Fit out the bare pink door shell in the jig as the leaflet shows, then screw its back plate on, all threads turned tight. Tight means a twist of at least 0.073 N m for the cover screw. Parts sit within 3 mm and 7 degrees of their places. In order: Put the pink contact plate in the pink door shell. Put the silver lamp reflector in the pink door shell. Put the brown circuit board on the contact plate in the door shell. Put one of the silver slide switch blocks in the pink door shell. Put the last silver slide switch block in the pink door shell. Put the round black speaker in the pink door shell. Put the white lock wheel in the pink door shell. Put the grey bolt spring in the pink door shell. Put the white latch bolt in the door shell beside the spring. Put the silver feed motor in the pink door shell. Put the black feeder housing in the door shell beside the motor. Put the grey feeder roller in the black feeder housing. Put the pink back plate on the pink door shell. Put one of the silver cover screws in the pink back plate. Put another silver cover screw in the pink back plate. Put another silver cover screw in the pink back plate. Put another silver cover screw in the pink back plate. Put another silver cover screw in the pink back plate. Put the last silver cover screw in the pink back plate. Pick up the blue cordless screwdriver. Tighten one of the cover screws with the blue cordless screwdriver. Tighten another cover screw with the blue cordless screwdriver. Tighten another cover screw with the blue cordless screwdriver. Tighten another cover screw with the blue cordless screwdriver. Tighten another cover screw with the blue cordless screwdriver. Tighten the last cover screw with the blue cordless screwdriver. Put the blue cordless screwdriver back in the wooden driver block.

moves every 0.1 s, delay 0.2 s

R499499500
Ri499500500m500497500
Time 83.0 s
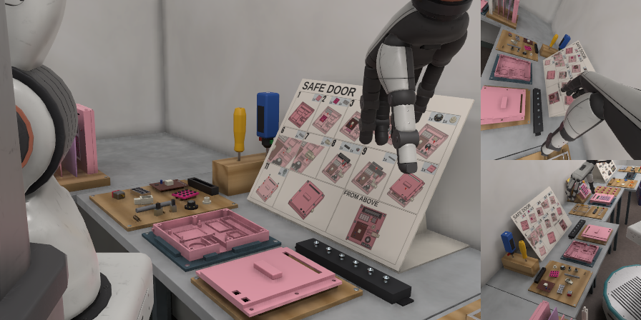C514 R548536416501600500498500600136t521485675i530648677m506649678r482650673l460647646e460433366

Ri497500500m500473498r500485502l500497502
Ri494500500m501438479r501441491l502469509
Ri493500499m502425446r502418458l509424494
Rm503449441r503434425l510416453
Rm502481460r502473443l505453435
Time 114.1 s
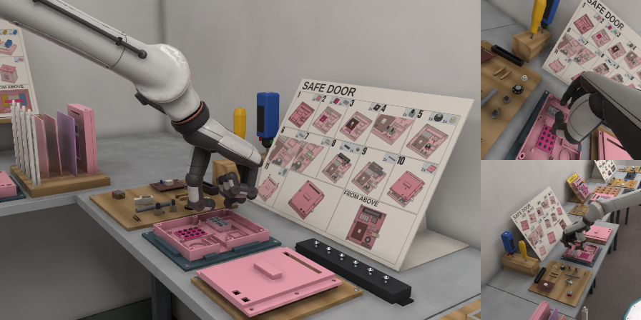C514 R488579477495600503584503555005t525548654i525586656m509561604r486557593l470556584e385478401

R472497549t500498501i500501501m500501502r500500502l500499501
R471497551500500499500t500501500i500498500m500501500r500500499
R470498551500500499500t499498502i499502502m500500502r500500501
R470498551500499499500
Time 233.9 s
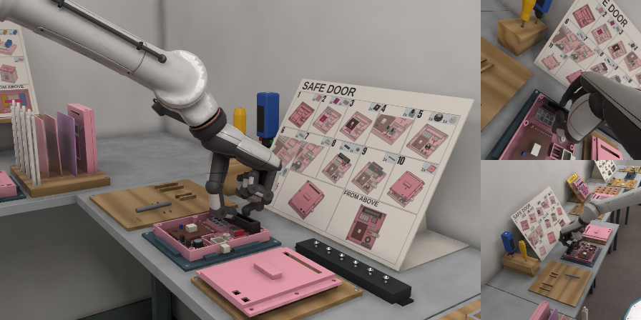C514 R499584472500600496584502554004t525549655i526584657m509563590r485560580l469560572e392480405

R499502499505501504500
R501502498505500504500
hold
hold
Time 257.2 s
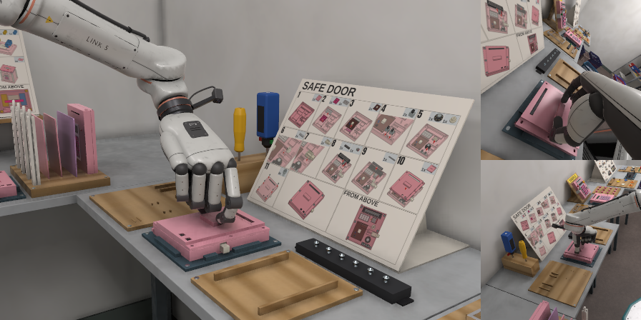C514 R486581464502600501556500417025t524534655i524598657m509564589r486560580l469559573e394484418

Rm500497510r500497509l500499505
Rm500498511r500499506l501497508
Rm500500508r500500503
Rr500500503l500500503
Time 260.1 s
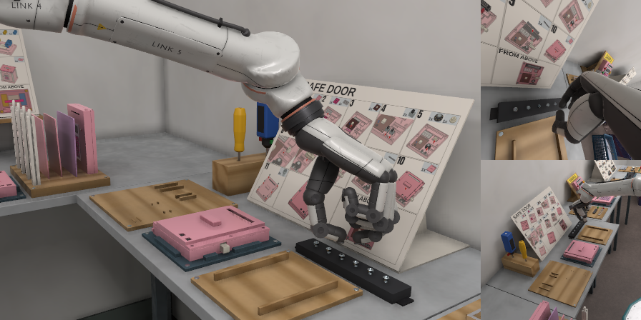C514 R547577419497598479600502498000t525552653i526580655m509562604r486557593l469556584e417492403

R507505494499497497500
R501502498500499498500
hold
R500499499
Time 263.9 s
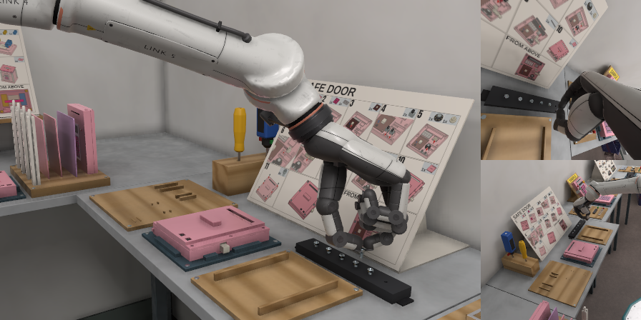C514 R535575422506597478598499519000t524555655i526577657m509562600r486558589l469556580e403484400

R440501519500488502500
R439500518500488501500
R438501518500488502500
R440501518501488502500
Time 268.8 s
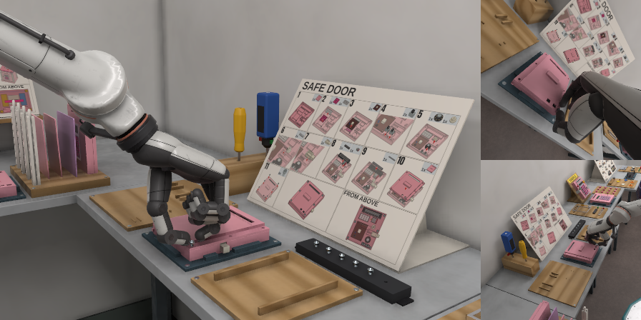C514 R481582439512597481583500555000t524551655i525583657m509562604r486557592l469556584e364475389

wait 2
R500496500
R502493499
R510491497
R520491495
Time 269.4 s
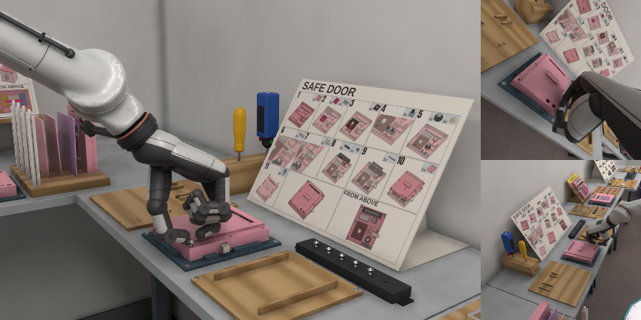C514 R482580439512597481583500555000t525551654i525583657m509562605r486557594l470556585e363475388

R534493492
R546495489
R554497486
R559499485
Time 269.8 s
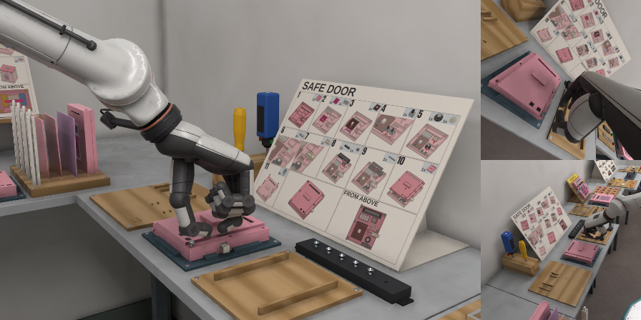C514 R495578436512598481583501555001t525551654i525583657m509562605r486557594l470556585e373476392

R562500484
R562500484
R561500484
R559501485
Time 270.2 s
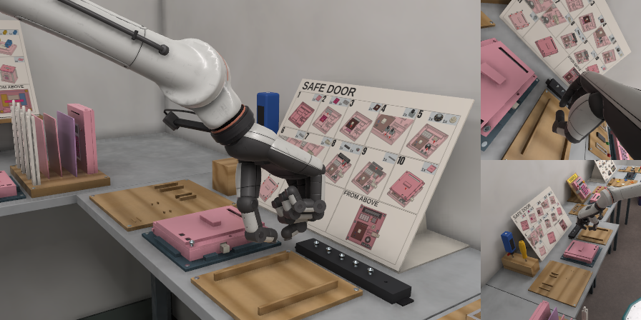C514 R522578429511598481583502556001t525551654i525583657m509562605r486557594l470556585e395480397

R551501487
R541501489
R528501493
R516501496
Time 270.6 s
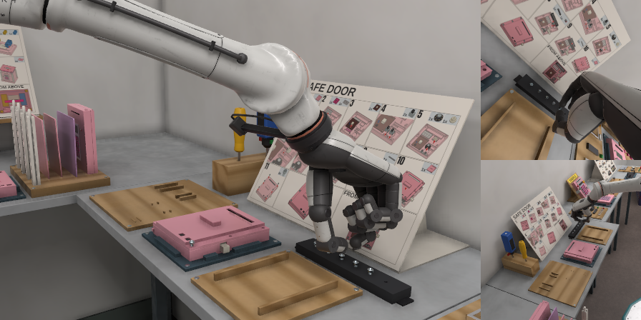C514 R544579423510598481583502555001t525551654i525583657m509562605r486558594l470556585e414489397

R506500499
hold
hold
hold
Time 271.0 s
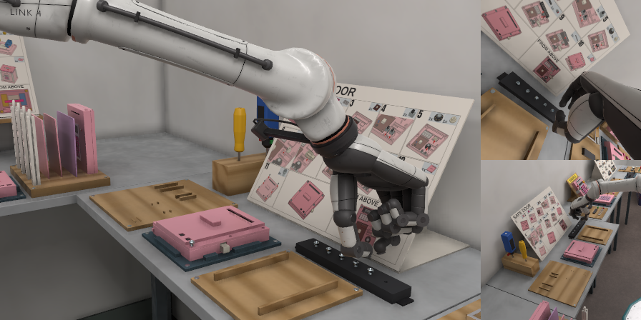C514 R549579422512598481583501555001t525551654i525583657m509562605r486558594l470556585e417491397

hold
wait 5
R499501500
R499504501
R499507501
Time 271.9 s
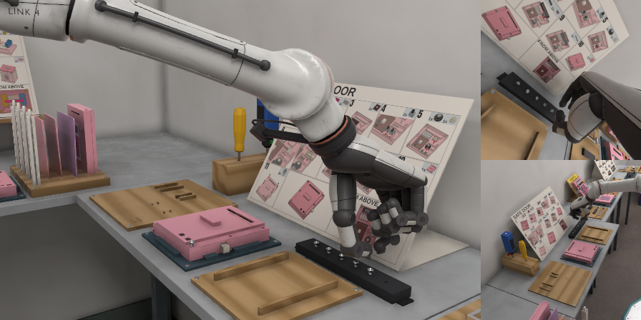C514 R549579422512597481583500555001t525551654i525583657m509562605r486558594l470556585e417491397

R499510501
R499511501
R499510501500499499500
R499506501
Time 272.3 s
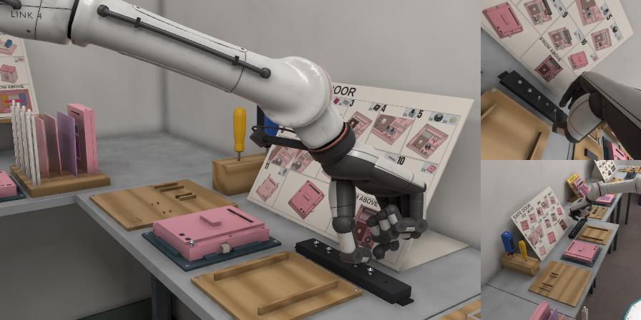C514 R549583422512597481583500555001t525551654i525583657m509562605r486558594l470556585e418492398

R499502500
hold
R499500500
hold
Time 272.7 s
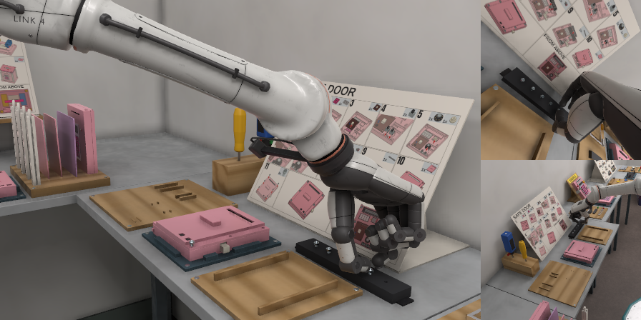C514 R549586423513597481583500556001t525551654i525583657m509562605r486558594l470556585e418492398

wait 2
Rt500505500i501494499
hold
Ri501495500
Rt500503500i501495500
Rt500499500i500499500
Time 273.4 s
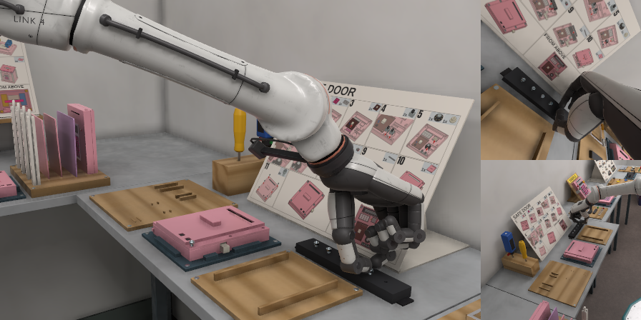C514 R549586423513597481583500556000t525555654i526578657m509562605r486558594l470556585e418492398

Rt500500499i500499499m499500498r500500498l500500498
R499499500m500500496r500500497l500500497
R500497500t500503499i500498499m500500496r500500496l501500497
R500495500m500500497
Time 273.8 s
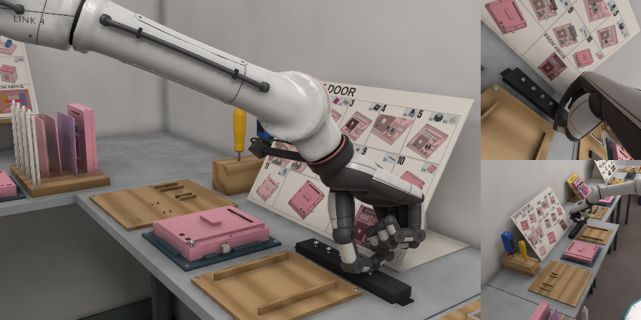C514 R549586423513597481583500556000t524554654i527577657m509562603r486557592l469556583e418492398

R499492500l501500499
R499488500t500502499m500500499
R499484500r500501499l500500499
R496483503m500500499
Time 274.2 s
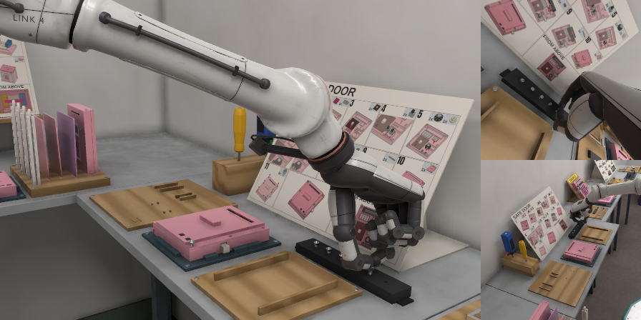C514 R549583423513597481583500556000t524555655i526577657m509562600r486557589l470556581e417492397

R491484509
R483487518
R474491528
R466495536
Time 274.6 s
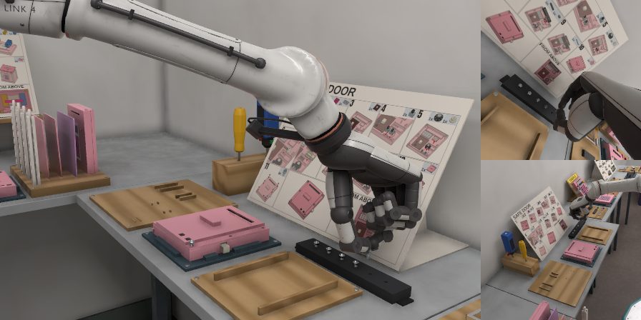C514 R546577425513597481583499556000t524555655i526577657m509562600r486558589l470556580e413489398

R461498541
R458500544500500501500
R460500543
R459500545
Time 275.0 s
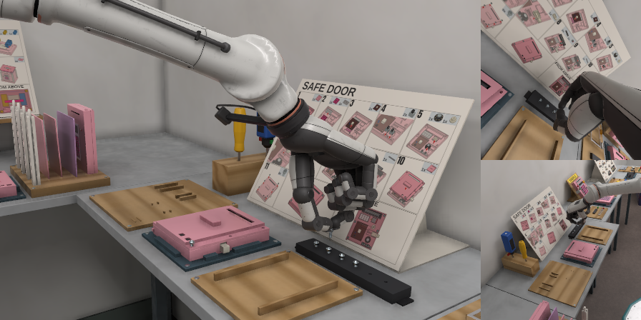C514 R531575441514597481583499556000t524555655i526577657m509562600r486558589l470556580e402483402

R459500544
R459500543
R459500543
R460501543
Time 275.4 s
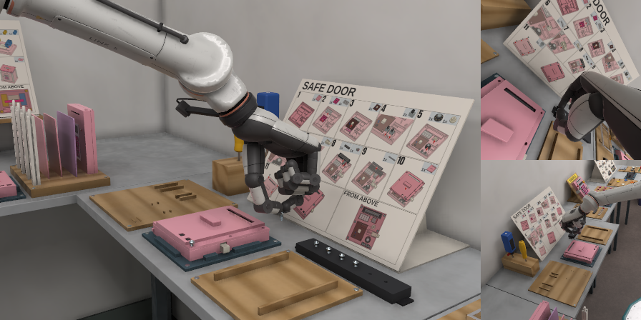C514 R514576461513597481583499556000t524555655i526577657m509562600r486558589l470556580e393481405

R462502540
R467502534
R475504526
R485505515500500501500
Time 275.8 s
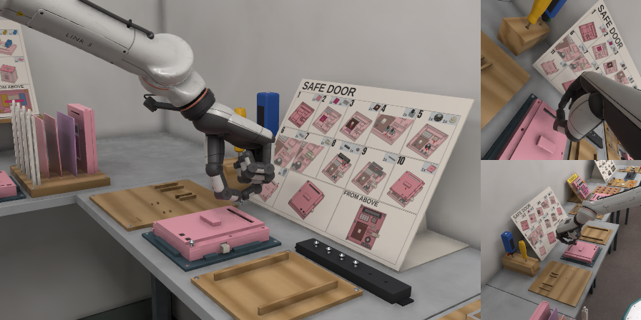C514 R497576480514597481583499556000t524555655i526577657m509562600r486558589l470556580e387480408

R492504507
R496502502
R499501500
hold
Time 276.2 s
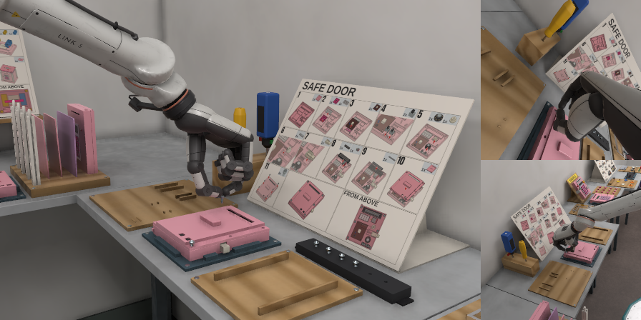C514 R491579486513597481583500556000t524555655i526577657m509562600r486558589l470556580e387480409

hold
hold
hold
hold
hold
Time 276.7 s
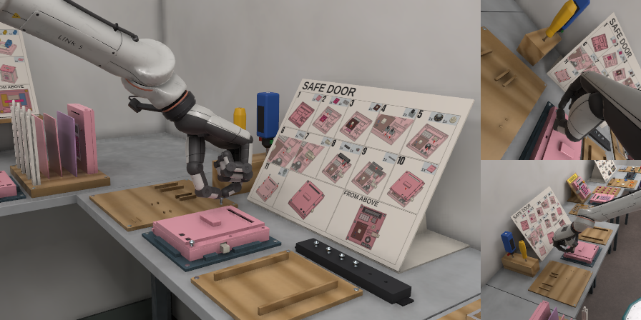C514 R491579486513597481583500556000t524555655i526577657m509562600r486558589l470556580e387480409

hold
R501499499501500500500
R503500499502500501500
R504501499502500502500
R505502499502500502500
R504502499502500501500
R501502499
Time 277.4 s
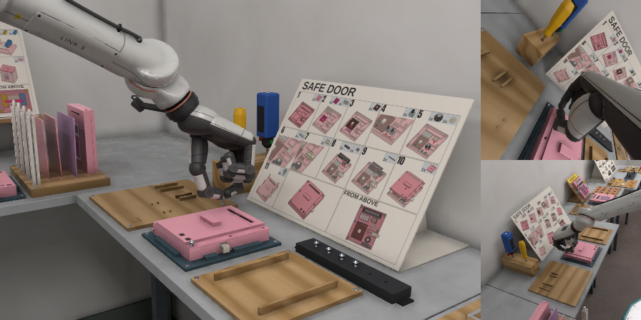C514 R493580486510598484583500556000t524555655i526577657m509562600r486558589l470556580e389480409

R499502499
R499502499
R499502499
R499502499
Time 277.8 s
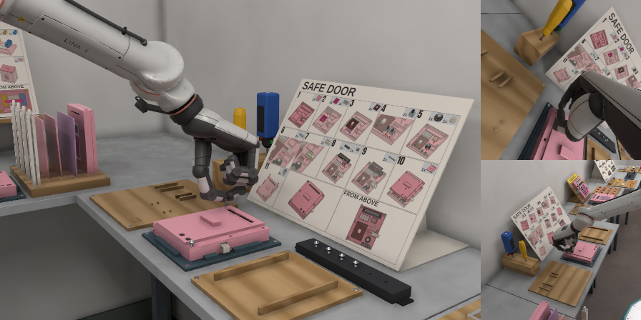C514 R493581486510598485583500556000t524555655i526577657m509562600r486558589l470556580e389480410

R499502500
R499502500
R499502499
hold
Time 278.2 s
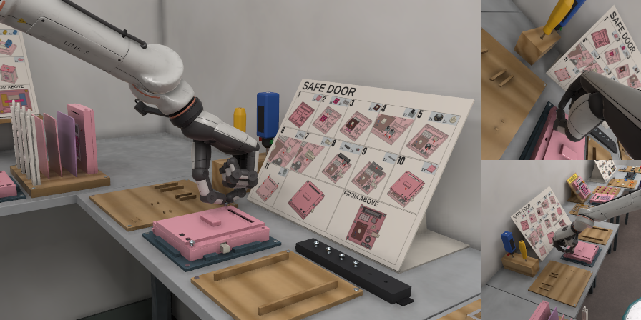C514 R493582486510598485583500556000t524555655i526577657m509562600r486558589l470556580e389481410

R499499500
hold
hold
R500499499
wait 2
Ri500499499
Rt500501500i500499500
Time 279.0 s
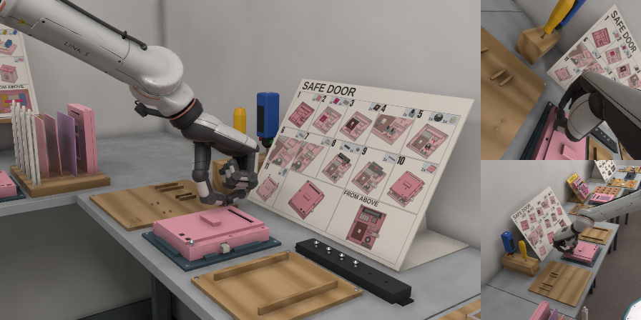C514 R493582486510598485583500556000t524554655i526577657m509562600r486558589l470556580e389481410

Rt500499500i500501500
Rt500498500i500502500
Rt500497500i500503500
Rt500497500i499505500m500500502r500499502l500500502
Rm500500503r500500503
Rm500500503r500500503l500500503
Rm500500503r500500503
Rm499500503l501500502
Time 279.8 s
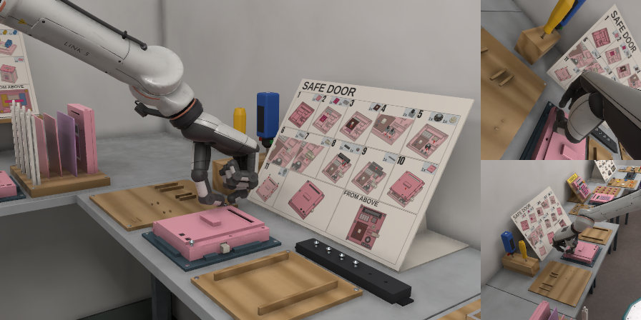C514 R493582486510598485583500556000t524551655i525583657m509562602r486558591l469556582e389481410

hold
hold
R500496500
R501493499
R505491493
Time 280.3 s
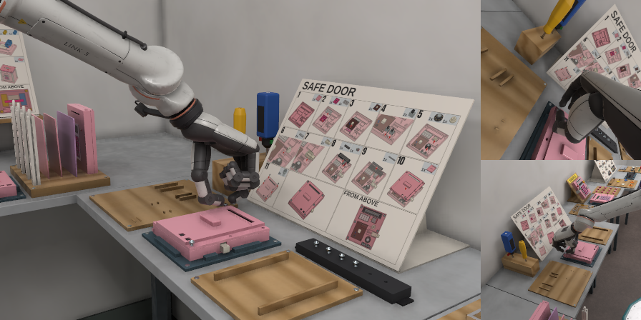C514 R493582486510598485583500556001t524551655i525583657m509562605r486558594l470556584e389481410

R511491486
R520492476i501499500
R528494468500500499500
R534496462
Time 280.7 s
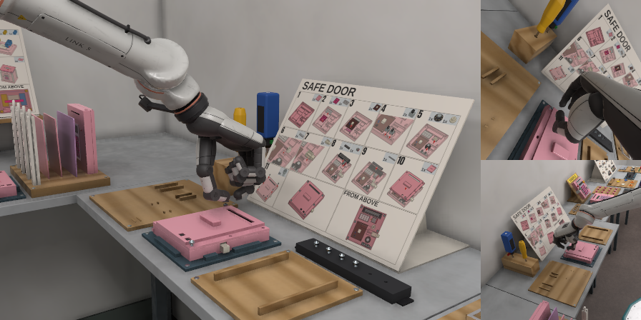C514 R500578478510598485583500556000t524551655i526583657m508562605r486558594l470556584e390480408

R537498459499500499500
R539500456i499500499
R539500456499501499500
R538499456i499500500
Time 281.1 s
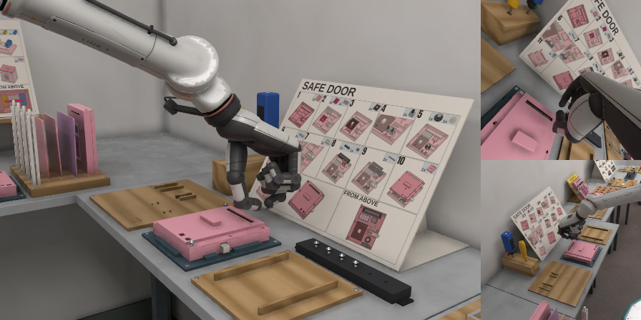C514 R515578462511598484583500556000t524551655i526583657m508562605r486558594l470556584e396482405

R538499457
R538500457499500498500
R538501458i501500500
R532500464
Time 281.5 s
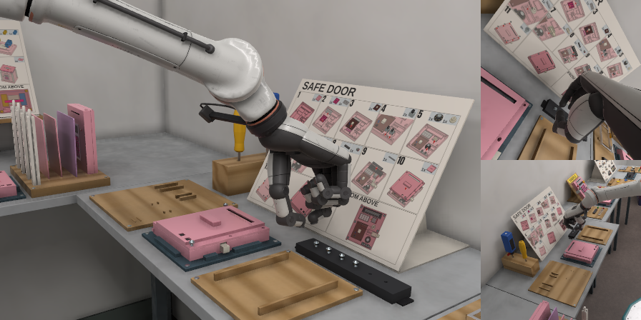C514 R534578440511598483583500556001t524551655i525583657m508562605r486558594l470556584e405485402

R525501471499501499500
R517501480
R509501489499500498500i499500500
R503500496
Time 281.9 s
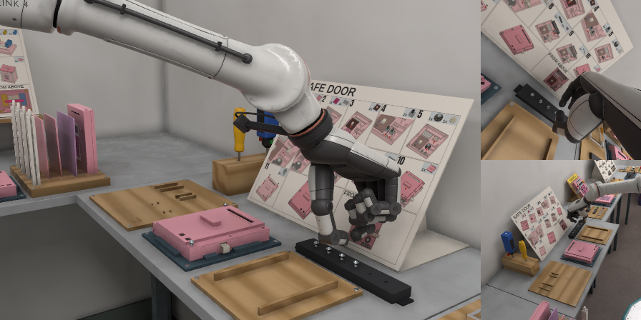C514 R544579429511598482583501555001t524551655i526583657m508562605r486558594l470556584e413489399

hold
hold
R499499500
hold
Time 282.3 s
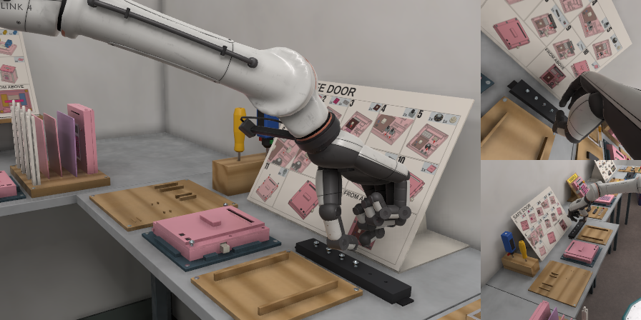C514 R545579428513597481583500555001t524551655i526583657m508562605r486558594l470556584e414489399

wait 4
R499501501
R499504501i501500500
R498508502
R498510502
R498511502
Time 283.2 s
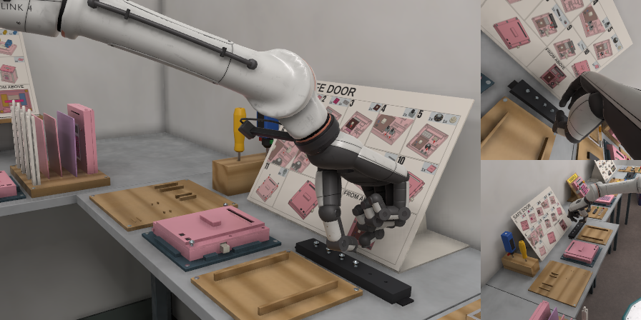C514 R545581428513597482583500555001t524551655i527583657m508562605r486558594l470556584e414490399

R499510501i499500500
R499506500500500500500
R499502500
hold
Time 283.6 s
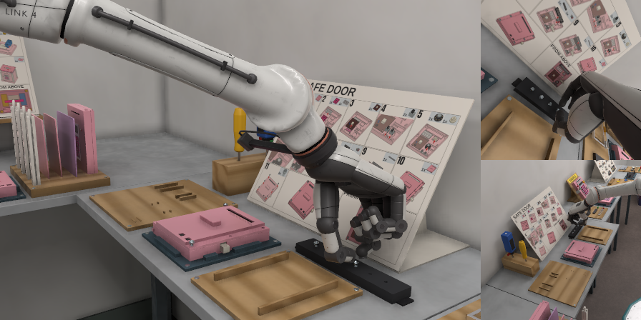C514 R544585429513597481583500555001t524551655i526583657m508562605r486558594l470556584e415490399

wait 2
Rt500505500i500495500
hold
Rt500504500i500494499
Rt500503500i500494499
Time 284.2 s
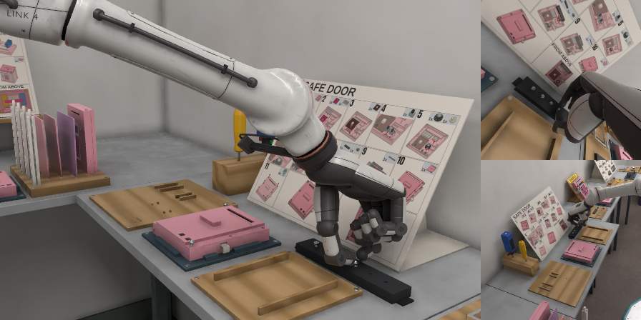C514 R544586429513597481583500555000t524554655i526580657m508562605r486558594l470556584e415490399

Rt500503500
Rt500500499i500499499
Ri501498498m500500499r500500498l500500498
Rt501500499m500500497r500500497l500500497
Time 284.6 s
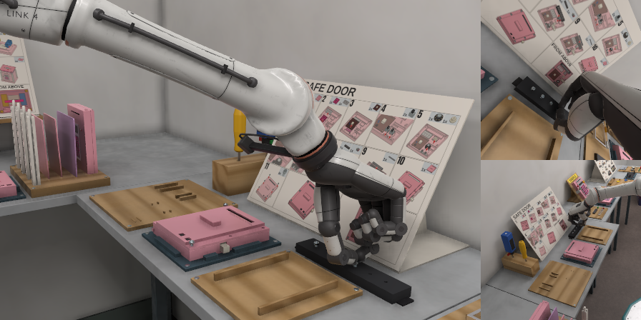C514 R544586429513597481583500555000t524556655i526578658m509561605r486558594l470556584e415490399

Rt501502499m500500496r500500497
R500498500i500498500r500500497l501500498
R500495500m500500498
R499491500
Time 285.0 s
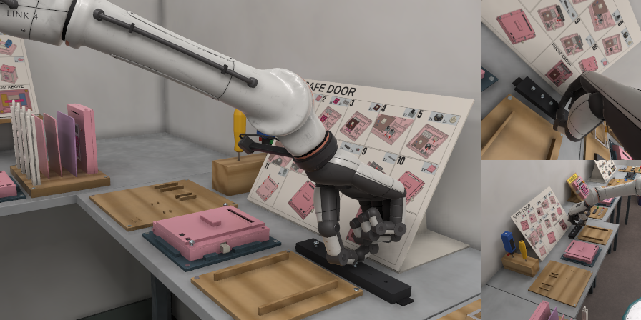C514 R545586429512597481583500555000t524555654i527577657m509562601r486557590l470556581e415490399

R499487500
R499484500
R495483503500499500500
R489484508
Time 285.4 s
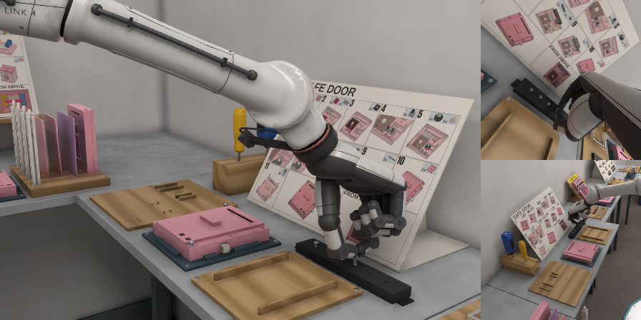C514 R544581429513597482583500555000t524555654i526577658m509562600r486557589l470556581e414490399

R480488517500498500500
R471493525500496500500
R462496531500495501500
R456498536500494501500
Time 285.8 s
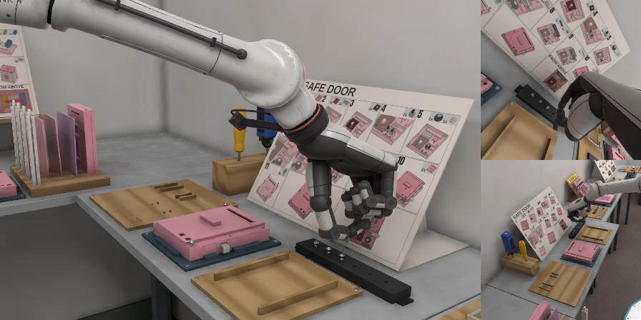C514 R538576434514597482582499558000t524555654i526577658m509562600r486557589l470556581e407486400

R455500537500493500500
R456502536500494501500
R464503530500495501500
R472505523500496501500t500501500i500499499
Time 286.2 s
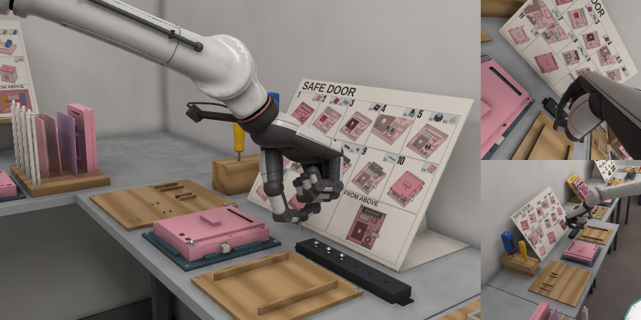C514 R518576452516597483575499566000t525556654i527576657m509562600r486557589l470556581e395481401

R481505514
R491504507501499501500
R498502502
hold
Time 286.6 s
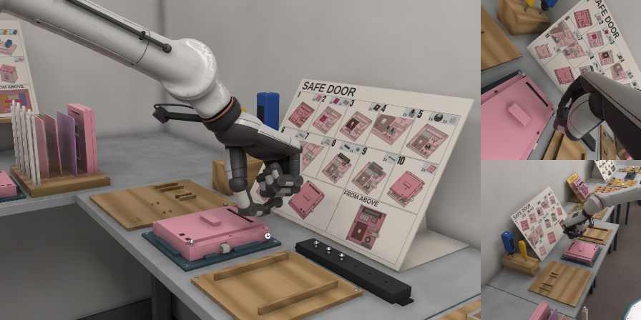C514 R509578459516597483573500568000t525557654i527576656m509561600r486557589l470556581e391479402

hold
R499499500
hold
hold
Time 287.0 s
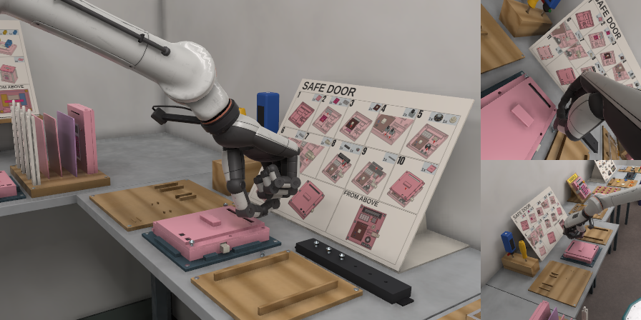C514 R509579459516597484573500569000t525557654i527576656m509561600r486557589l470556581e391480402

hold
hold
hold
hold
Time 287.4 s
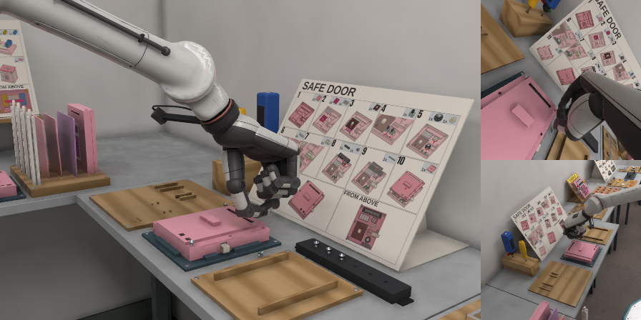C514 R509579459516597484573500569000t525557654i527576656m509561600r486557589l470556581e391480402

R502498498t500499500
R506496494500501500500t500497500i500503500m500500502r500500502l500500501
R514496487500502500500t500494500i499507500m500500503r500500503l500500503
R523496479500503500500t500494500i499507500m500500503
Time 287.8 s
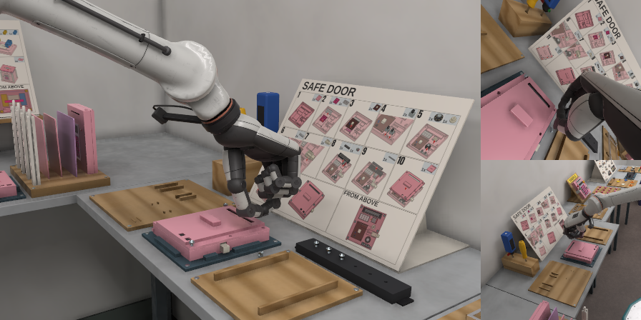C514 R511578457515597484573500568000t525555654i527578656m509561601r486557590l470556581e391480402

R533498471500505500500m500500503r499500503l500500503
R541499464500506500500m500500503
R545501461500506500500r500500501
R544502462500506499500
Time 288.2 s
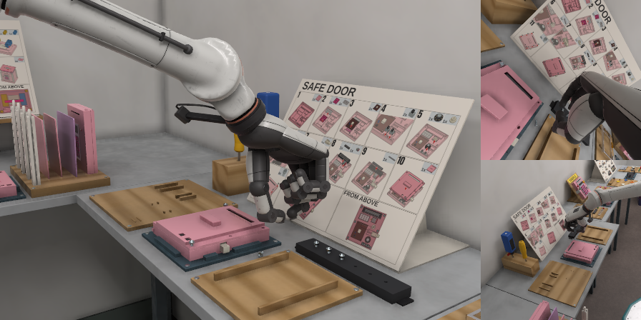C514 R527577444513598483578501562002t524549654i526584656m509561605r486557594l469556585e400483401

R538502466499506499500
R530502473499505499500
R521501482
R511501490500501498500
